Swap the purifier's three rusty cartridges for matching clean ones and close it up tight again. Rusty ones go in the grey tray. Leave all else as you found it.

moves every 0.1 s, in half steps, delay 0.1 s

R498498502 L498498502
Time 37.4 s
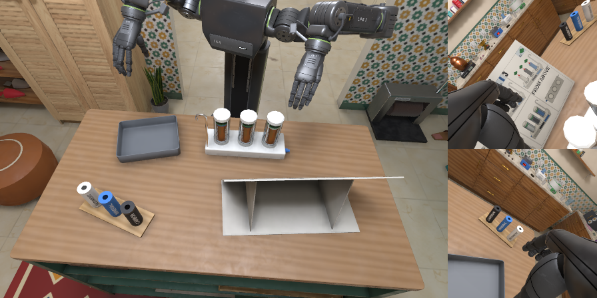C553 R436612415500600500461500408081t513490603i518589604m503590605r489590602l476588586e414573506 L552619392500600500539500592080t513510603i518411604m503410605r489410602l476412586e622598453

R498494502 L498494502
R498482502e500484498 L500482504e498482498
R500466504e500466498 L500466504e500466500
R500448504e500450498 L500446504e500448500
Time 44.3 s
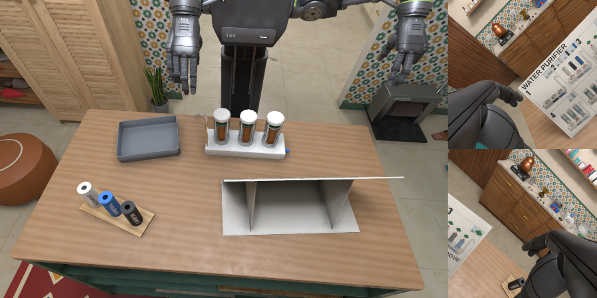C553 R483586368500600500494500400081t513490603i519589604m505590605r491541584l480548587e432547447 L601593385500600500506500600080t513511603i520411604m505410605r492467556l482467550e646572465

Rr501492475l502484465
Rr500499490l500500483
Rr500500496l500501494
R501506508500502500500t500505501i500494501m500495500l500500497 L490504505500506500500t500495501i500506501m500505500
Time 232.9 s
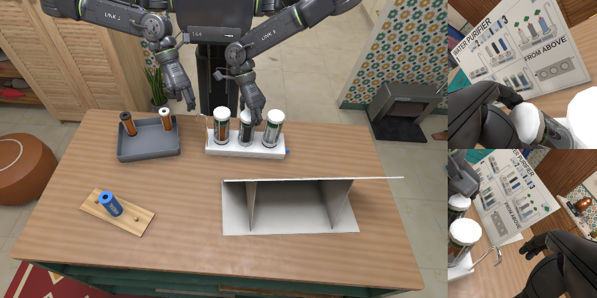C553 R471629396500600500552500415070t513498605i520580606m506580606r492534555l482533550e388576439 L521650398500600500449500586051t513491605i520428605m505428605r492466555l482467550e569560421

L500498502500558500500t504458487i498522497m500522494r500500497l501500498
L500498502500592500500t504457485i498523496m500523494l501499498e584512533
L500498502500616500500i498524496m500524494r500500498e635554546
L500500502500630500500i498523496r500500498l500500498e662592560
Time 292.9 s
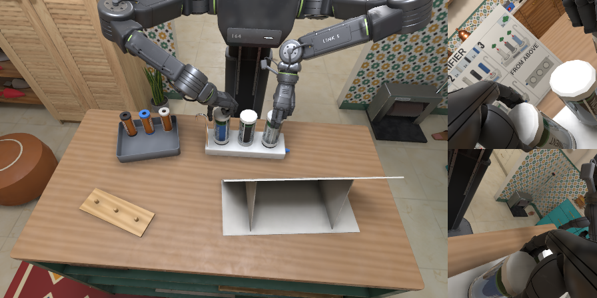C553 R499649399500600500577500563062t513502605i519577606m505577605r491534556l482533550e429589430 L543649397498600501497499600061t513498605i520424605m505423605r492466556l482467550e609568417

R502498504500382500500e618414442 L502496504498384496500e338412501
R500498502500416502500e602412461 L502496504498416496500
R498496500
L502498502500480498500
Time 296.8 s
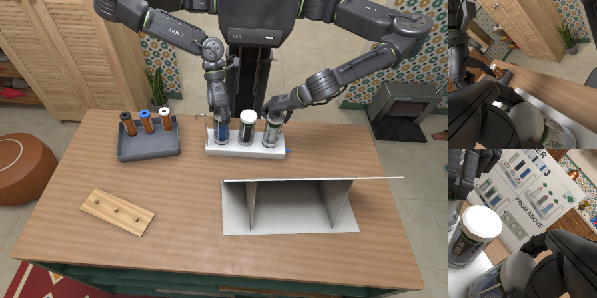C553 R500649399501600502504501400049t514510604i521570605m506572605r492535548l482535543e432573431 L544649396500600500582500443049t514490605i520429605m505428605r492465548l482465543e621591417

R494498502498622504500e659404455 L494498506502624500500e380440452
R494498504498606502500e643418474 L494498506502608498500e374408469
R494498504498572502500 L496498506502572498500e403420483
hold
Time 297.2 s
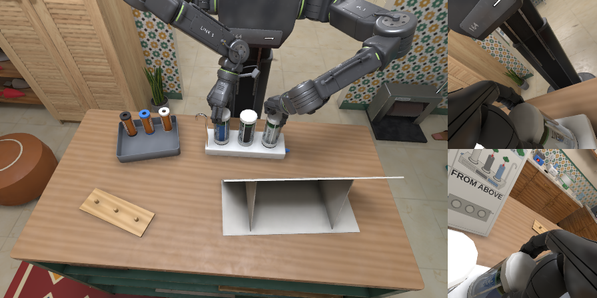C553 R500649399500600501441501419049t513509604i521570605m506571605r492535548l482535543e455560426 L544650396499600501528501404049t514491605i520430605m505429605r492464547l481465542e603579411

R494498504500514500500
hold
hold
hold
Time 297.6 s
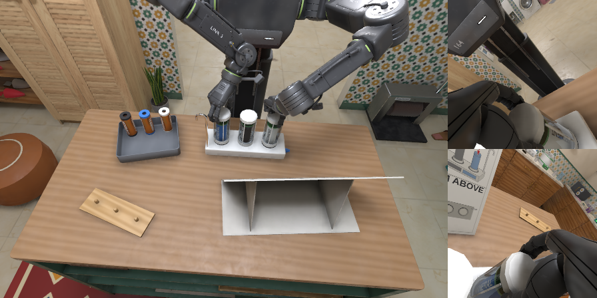C553 R500649399500600500433500426049t514508604i521569605m506571605r492535548l482535543e457559426 L544650396500600501518501402049t514491605i520430605m505429605r492464547l481465542e601577411

R496498504500496500500t499517498i498492500m500491499e506490504 L496498506500498498500t499483498i499507500m500508499
R496498504500492500500t500501500i500500501m500499500e511482507 L496498506500494498500t500499500i500500501m500501500
R496498504500480500500t500499500i500501500m500501500e509474513 L496498504500480498500t500501500i500499500m500499500
R496498504500462500500t499499500i500501500m500502500 L496498504500462498500t500501500i500498500m500498500
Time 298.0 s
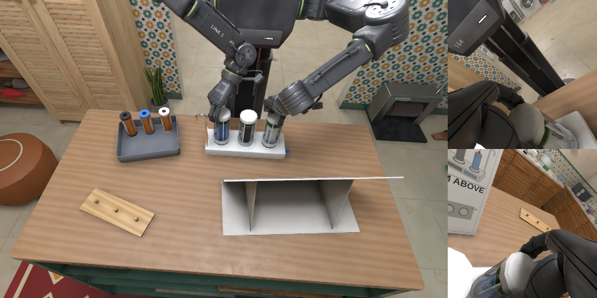C553 R499649399499600500435500424052t516506604i521571606m506572605r492535548l482535543e458556427 L544649397500600501522501402052t514494605i520429606m505429606r492464547l481465542e601576411

R496498504500434500500t498499500i500502500m500502500 L496498502500436498500t500501500i500497499m500497500
R498500504500410498500t498498500i500503500m500503500e419508524 L498498504500412500500t501501500i500497500m500497500e582528522
R500500504502386498500t498494500i500506500m500506500r500500502l500500501e370544531 L500498504500388500500t501506500i500494500m500494500r500500502l500501503e609548535
R502500504502370498500t498495500i499504500m499504500r500499503l501498503e335584544 L502498504500372500500t501504500i500497500m500497500r500501503
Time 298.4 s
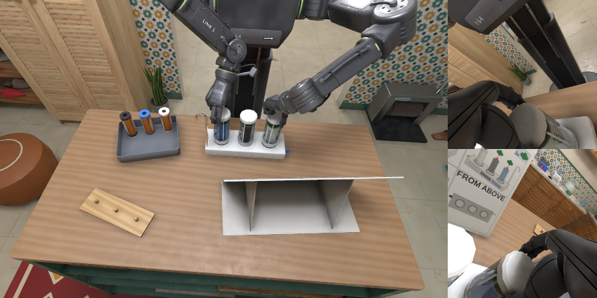C553 R499649399499600501473501404059t514503605i521574606m506575605r492535548l482535543e448556430 L543649397501600500561500421059t513497604i520425606m505425606r492464547l481465543e612579414

R502498504500362498500t499498500m499501500l500499505e324610558 L502498502500362502500t500502500m500499500r500502504l501502505e600508555
R498498502498362498500t499501500r500499505l500499503e344612567 L500498502500360502500t499499500r500501505l501501502
R494496502496370496500r500500504e384592564 L498496502500370502500t499498500e557470548
R496498500496380496500l500500501e427552549 L498496502498382502500r500500503l500500501
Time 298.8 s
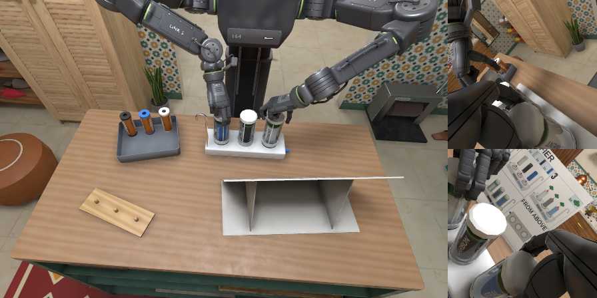C553 R499650400498600503547503412063t513501605i520577606m505576605r492533553l482533547e423573439 L544650397502600500599498486062t513499604i520424605m505424606r492466553l482467547e626577423

R498496500496392494500t500501500 L498496502498394504500e488420525
R500496496496406494500i500499500r500500501l500500501e487508513 L500496504498408504500r500500502e477424518
R502494496496416496500r500500501l500500501e486532503 L499496508500418504500l500500501
R502496498498422496500e484562495 L499496508500422502500l500500501
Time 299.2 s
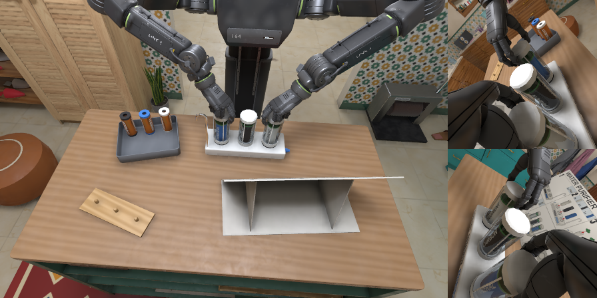C553 R499650399498600500587501451062t513502605i520576606m505576605r492534555l482533548e419576443 L544650397501600501591499540062t513498604i520424605m505424606r492466555l482467548e625566427

R502498500500412498500l501500501 L498498502500410502500l500500501
R500498500500392498500l501500501 L498498498498390502500l500500501
R500498502500374498500 L498498496496372502500l500500501
R502498504502362496500e554544436 L498496498496362502500e424516445
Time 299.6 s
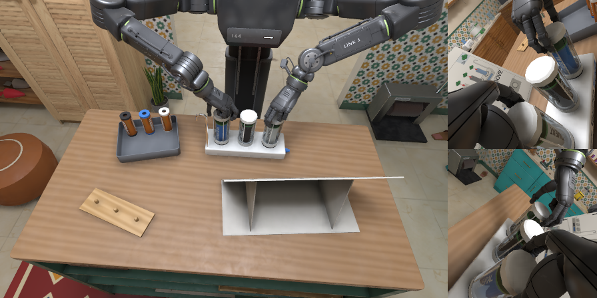C553 R499649399498600499600502506061t513502605i520576606m505576605r492534555l482533550e419587439 L544650397500600502555498584061t513498604i520424605m505424606r492466555l482467549e625574423

R502498504502360496500e573524427 L498496500496360500500e378472442
R502498504502358498500e591494424 L498496502496360498500e339426455
R502498504500366498500e601464429 L500498502498366496500e322404476
R502498504500378500500e618420438 L500496502498378496500e326402500
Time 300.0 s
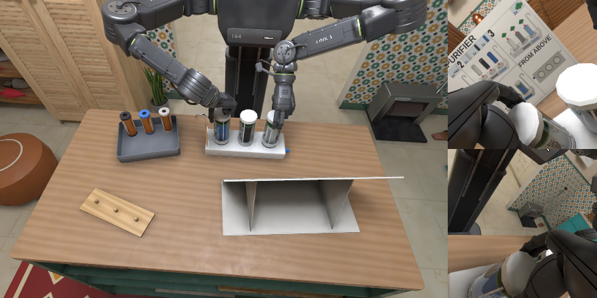C553 R499650399501600500566500575061t513502605i520576606m505576605r492534555l482533550e432588427 L543650397498600501480499598061t513498604i520424605m505424606r492466555l482467550e603566416

R502496502500410502500e605412459 L502496502498408496500e366426511
R500496500498448502500 L504494504498444498500
L504496504
L502498502500492498500
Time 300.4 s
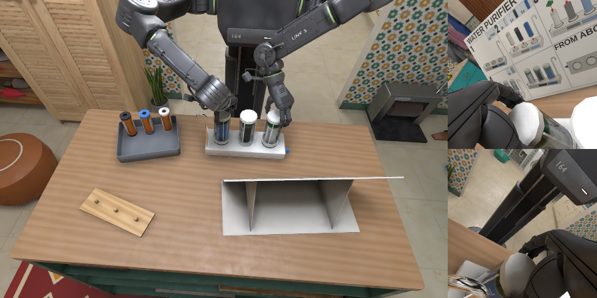C553 R499649399501600500532500595061t513502605i520576606m505576605r492534555l482533550e444577422 L543649397499600499443500582061t513498604i520424605m505424606r492466555l482467550e587557417

hold
R500498502500500502500
hold
hold
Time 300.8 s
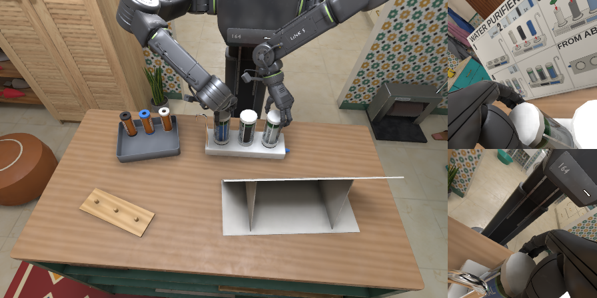C553 R499649399500600500531500595061t513502605i520576606m505576605r492534555l482533550e445577422 L543649397500600499442500581061t513498604i520424605m505424606r492466555l482467550e586556417

Rt500503500i500498500m500497500 Lt500496500i500503500m500503500
R500500502t500505500i500496500m500495500 Lt500495500i500505500m500505500
L500500502500502500500t500495500
R500500502500502500500t500505500i500496500m500495500 Lt500495500i500505500m500505500
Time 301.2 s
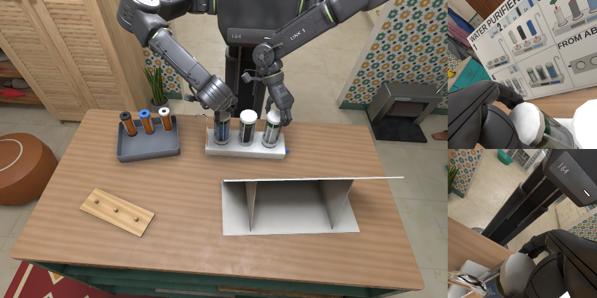C553 R499649399500600500531500595055t513506605i520573606m505573605r492534555l482533550e445577422 L543649397500600499442500582054t513494604i520427605m505427606r492466555l482467550e586556417

Rt500505500i500496500m500499500 Lt500495500i499500500m500500499
R500498502500506500500t500499500i500496500 L500498504500506500500i499502500m500502499
R500498502500526500500t500505500i499498500m500497499e487494509 L500498502500528500500t501483499i499508500m500508499r500500498l501500499
R500498502500554500500t501518498i499493499m500491498r500500498l500500499 L500500502500554500500t501473495i499516498m500515497l501500498e535490510
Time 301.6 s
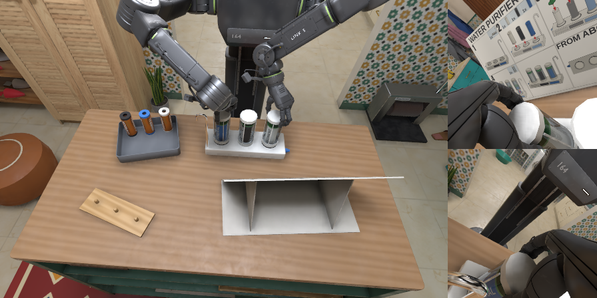C553 R499649399500600500535500593053t513506605i520571606m505572605r492534555l482533550e444577423 L543649397500600500446500584051t513492605i520428605m505427605r492466555l482467549e587556417

R500500502498586500500t502530495i499487499m500485497l500500498e430516535 L502500502500586502500t501469493i499518498m500517497r500500497
R500500502500610500500t503532493i499485498m500484496r500500497e401544549 L500500504500612502500t501468492m500517496l501500498e607516515
R500498502500626500500t503533492i498483498m499482496l501500498e392550562 L500500504500628500500i499517498r500500498l500500498e655558513
R500498502500632498500r500500498l501500498 L500500504500634500500t502468492r500500498e680598518
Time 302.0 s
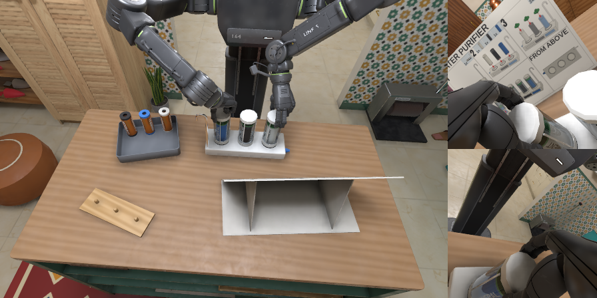C553 R499650399499600500579501561049t513509604i521570605m505572605r492534553l482533548e431581429 L543649397500600501499499600049t512491605i520430605m505428605r492466552l483467547e602558420

R500498502500634498500r500500498 L502500502500634502500r500500498l500500498e675608532
R498498502498632498500r500500498l500500498e446472562 L502500502500632502500e643602540
R498498500498620498500e465468549 L502500502498620502500r500500498l500499498e599574537
R498498500498604498500t501531492r500500498l500500498 L500500502500606502500
